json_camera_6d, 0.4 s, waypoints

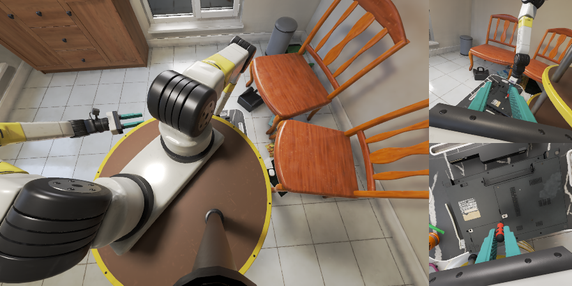R -14 -65 1086, 0 36 93, 100 -6 2, 16. L -394 -130 767, 85 -25 47, 43 84 -32, 40. Camera 1375, 0 -36 -93
{"right": {"position": [-0.014, -0.065, 1.086], "rotation": [-0.057, -0.931, 0.359, 0.998, -0.055, 0.017], "gripper": 0.016}, "left": {"position": [-0.394, -0.130, 0.767], "rotation": [0.310, -0.474, -0.824, 0.429, 0.843, -0.324], "gripper": 0.040}}

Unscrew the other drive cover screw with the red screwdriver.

{"right": {"position": [-0.013, -0.065, 1.086], "rotation": [0.745, -0.623, 0.240, 0.668, 0.696, -0.265], "gripper": 0.000}, "left": {"position": [-0.394, -0.130, 0.767], "rotation": [0.311, -0.474, -0.824, 0.429, 0.843, -0.324], "gripper": 0.040}}
